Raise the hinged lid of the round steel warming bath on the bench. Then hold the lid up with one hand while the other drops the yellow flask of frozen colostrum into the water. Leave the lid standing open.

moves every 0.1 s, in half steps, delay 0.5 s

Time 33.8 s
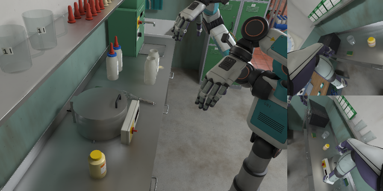C536 R549594489500600500418500442093t515490622i521603619m504605623r487605619l472601598e591601559 L555607398500600500582500558093t515510622i521397619m504395623r487394619l472398598e634582359

hold
R500502500 L500502500
R500508500e497510500 L500508500e490520495
R500516500e496520498 L500518500e484538493
R500526500e495530497 L500526500e484546493
R500534500e493538498 L500534500e485552494
R502540499e493544498 L500542500e484556493
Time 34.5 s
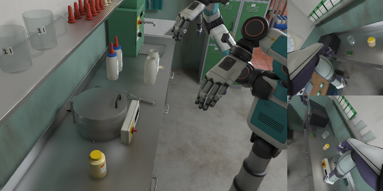C536 R548594489500600500418500442093t515490622i521603619m504605623r487605619l472601598e591601559 L555607398500600500582500558093t515510622i521397619m504395623r487394619l472398598e634582359

R502546499e490550501 L501548502e484560490
R500548500e490552501 L500548500e485558492
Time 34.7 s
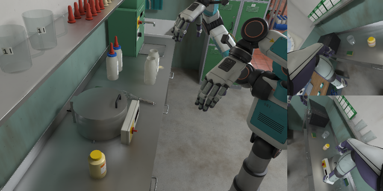C536 R548596489500600500418500442093t515490622i521603619m504605623r487605619l472601598e590604559 L555609398500600500582500558093t515510622i521397619m504395623r487394619l472398598e633586358

R500546500e492550499 L500546500e486556493
R500542500e493544498 L500540500e489552496
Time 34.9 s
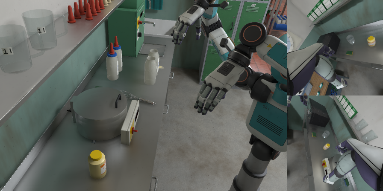C536 R548598489500600500418500442093t515490622i521603619m504605623r487605619l472601598e590606559 L555612398500600500582500558093t515510622i521397619m504395623r487394619l472398598e632589357

R501538502e496542498 L502540499e489548496
R501536502e496540498 L502536499e492546496
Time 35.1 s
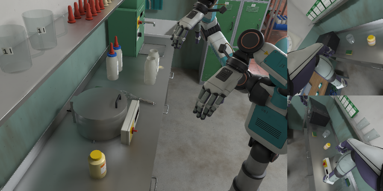C536 R548605489500600500418500442093t515490622i521603619m504605623r487605619l472601598e589614559 L555618398500600500582500558093t515510622i521397619m504395623r487394619l472398598e629599356

R502538499e495540497 L500538500e489548496
R502538499e495540497 L500538500e489548496
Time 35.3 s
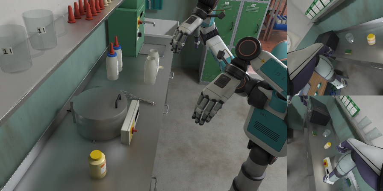C536 R548609489500600500418500442093t515490622i521603619m504605623r487605619l472601598e588617559 L555623398500600500582500558093t515510622i521397619m504395623r487394619l472398598e628602355

R500536500e495540497 L500536500e492544496
R500536500e495538497 L502536499e492544496
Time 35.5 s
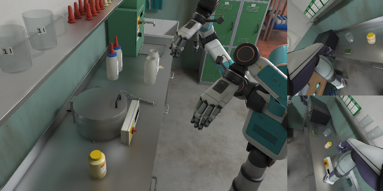C536 R548615489500600500418500442093t515490622i521603619m504605623r487605619l472601598e587624559 L555628398500600500582500558093t515510622i521397619m504395623r487394619l472398598e626610354

R500536500e495538497 L503536500e490544498
R500540500e492544496 L500540500e489548496
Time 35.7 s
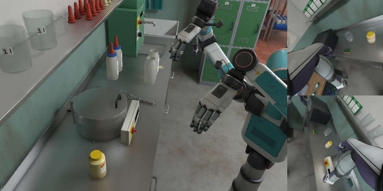C536 R548618489500600500418500442093t515490622i521603619m504605623r487605619l472601598e587626559 L555631398500600500582500558093t515510622i521397619m504395623r487394619l472398598e626613354

R500540500e492544496 L500540500e489548496
R500538500e495540497 L500538500e489546496
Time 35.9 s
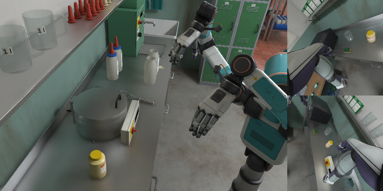C536 R548623489500600500418500442093t515490622i521603619m504605623r487605619l472601598e586633558 L554637398500600500582500558093t515510622i521397619m504395623r487394619l472398598e624621354

R503534500e495538497 L501536502e489544499
R503538500e492542496 L501540502502500499500e487546498
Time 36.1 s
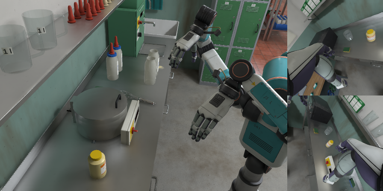C536 R548626489500600500418500442093t515490622i521603619m504605623r487605619l472601598e586636558 L555640398500600500582500558093t515510622i521397619m504395623r487394619l472398598e624623353

R500538500e492542496 L500538500e489546496
R500538500502500499500e492542496 L500538500e489546496
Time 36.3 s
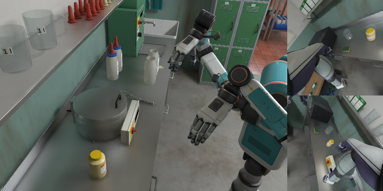C536 R548631489500600500418500442093t515490622i521603619m504605623r487605619l472601598e585641558 L554645398500600500582500558093t515510622i521397619m504395623r487394619l472398598e623629353

R500538500e493542495 L500538500e487546498
R500540500e492546496 L502540499e486550496
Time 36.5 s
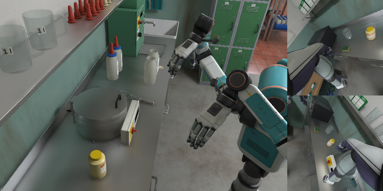C536 R548635489500600500418500442093t515490622i521603619m504605623r487605619l472601598e584645558 L554649398500600500582500558093t515510622i521397619m504395623r487394619l472398598e621634352

R500540500e492548496 L502540499e486548496
R501542502e489548496 L500542500e489546496
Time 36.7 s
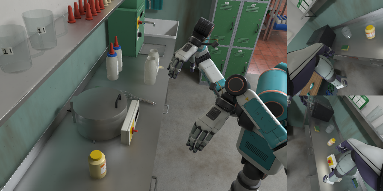C536 R548641489500600500418500442093t515490622i521603619m504605623r487605619l472601598e583653557 L554654398501600501582499558093t515510622i521397619m504395623r487394619l472398598e619641352

R503540500e489548496 L501540502e490542495
R503536500e492544496 L501536502e493536495
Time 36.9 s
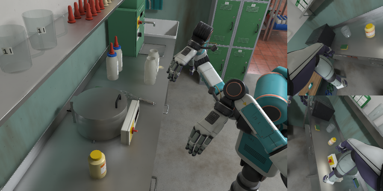C536 R548644489500600500418501442093t515490622i521603619m504605623r487605619l472601598e582655557 L554658398501600501582499558093t515510622i521397619m504395623r487394619l472398598e619644352

R501534502e493542495 L503534500e495532497
R501532502500500500500e495540494 L503530500e496530498
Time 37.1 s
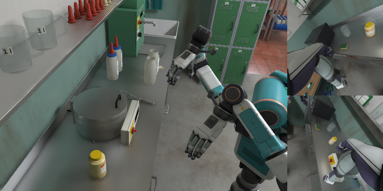C536 R548650489500600500418501442093t515490622i521603619m504605623r487605619l472601598e581663556 L554663398501600501582499558093t515510622i521397619m504395623r487394619l472398598e617652351

R503524500e498532494 L501524502e497526500
R503514500e497520497 L503514503498500501500e497516500
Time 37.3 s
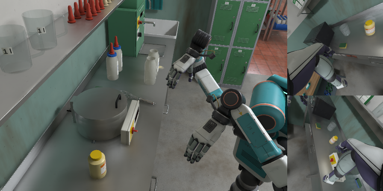C536 R548653489501600500418501442093t515490622i521603619m504605623r487605619l472601598e580665556 L554667398501600501582499558093t515510622i521397619m504395623r487394619l472398598e616655350

R504506502e497510500 L504504502
Re498506501
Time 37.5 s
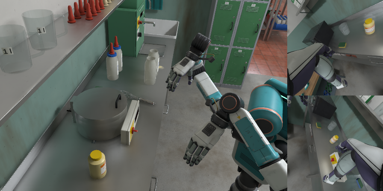C536 R548657489500600500418500442093t515490622i521603619m504605623r487605619l472601598e579670555 L554671398500600501582499558093t515510622i521397619m504395623r487394619l472398598e615659350

R500502500500500500500
hold
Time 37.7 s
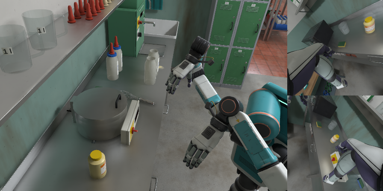C536 R548661489500600500418500442093t515490622i521603619m504605623r487605619l472601598e578676554 L555675398501600501582499558093t515510622i521397619m504395623r487394619l472398598e615664350

hold
R480508488500502500500i500499500m500499500
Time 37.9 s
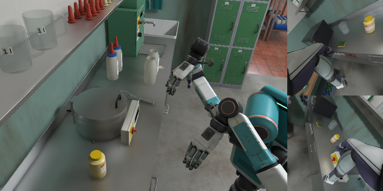C536 R548662489500600500418500442093t515490622i521603619m504605623r487605619l472601598e578677554 L555675398500600500582500558093t515510622i521397619m504395623r487394619l472398598e614664350

R455516472500504500500t500504500i500496501m500496500r500496500l500497502
R438522461500506500500t500505500m500495500r500495500
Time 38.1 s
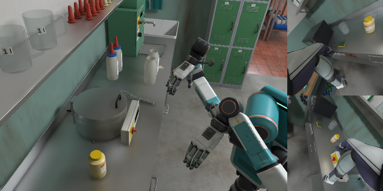C536 R549662490500600500418500442093t515490622i521603619m504605623r487605619l472601598e578677554 L555675398500600500582500558093t515510622i521397619m504395623r487394619l472398598e614664350

R431526456498508501500t500505500m500495500l500497502
R424528454498508501500t500504500m500496500r500496500l500498501
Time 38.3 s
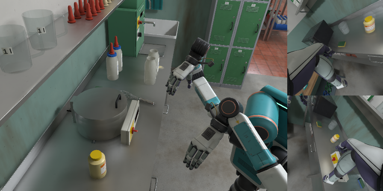C536 R549662489500600500418500442093t515490622i521603619m504605623r487605619l472601598e578678554 L555675398500600500582500558093t515510622i521397619m504395623r487394619l472398598e614664350

R419528451500508500500r500498500
R418528449500508500500i500503499
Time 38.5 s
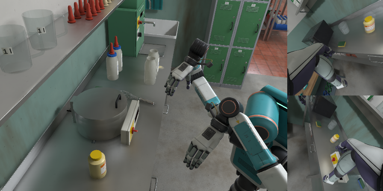C536 R544664487500600500417500444093t515491622i521602619m504604623r487605620l472601599e577677553 L555676398500600500582500558093t515510622i521397619m504395623r487394619l472398598e614664350

R420528449500508503500t500508501i500499500m500498500
R419530451500508503500t500501500i500502500m500499500l500501499
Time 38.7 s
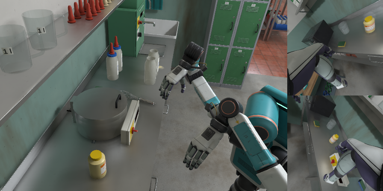C536 R536667482500600500416500446091t515495622i521600620m504600623r488601620l472599600e575675552 L555676398500600500582500558093t515510622i521397619m504395623r487394619l472398598e614664350

R419528451498510501500t500499500i500498501m500501500l500499500
R419528451497510503500t500498499i500496501m500501500
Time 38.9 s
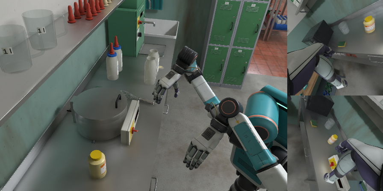C536 R529669478501600500415500448088t515496622i521600620m504599623r488599620l472598601e574673551 L555676398500600500582500558093t515510622i521397619m504395623r487394619l472398598e614664350

R420528449497508503500t500509500i500491502m500497500l500499501
R418528449498508501500t500501500i500501500m500499500l500504498
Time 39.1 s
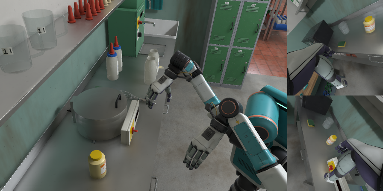C536 R520672472501600501413501450088t515497622i521601620m504598623r488599620l472597601e573669547 L555676398500600500581500558093t515510622i521397619m504395623r487394619l472398598e614664350

R418526449498508501500t500497500i500501500m500501500l501498501
R419526448498506501500m500502500l500499500
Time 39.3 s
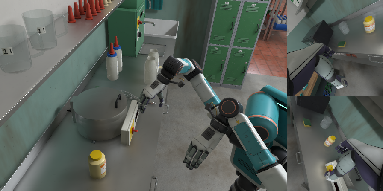C536 R511676467501600501412501453084t515500623i521601620m504597623r488599620l472598600e571665543 L555676398500600500582500558093t515510622i521397619m504395623r487394619l472398598e614664350

R420526449498506501500
R419528451498508501500
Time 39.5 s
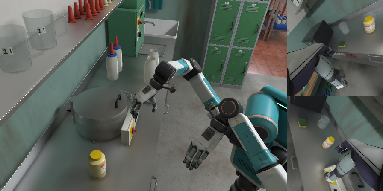C536 R502679461500600500410500456085t515499622i521598621m504598623r488599620l472597601e568661538 L555676398500600500581500558093t515510622i521397619m504395623r487394619l472398598e614664350

R418528449498508501500l501499501
R418526449500506503500
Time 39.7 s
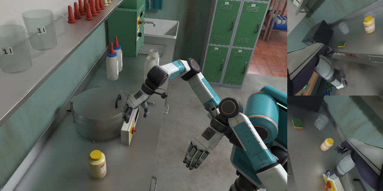C536 R491683454501600500409501460082t515501622i521598621m504597623r488599620l472599600e562655528 L555676398500600500581500558093t515510622i521397619m504395623r487394619l472398598e614664350

R420526449498506504500e447526425
R426524453497506503500l500501499e448536429
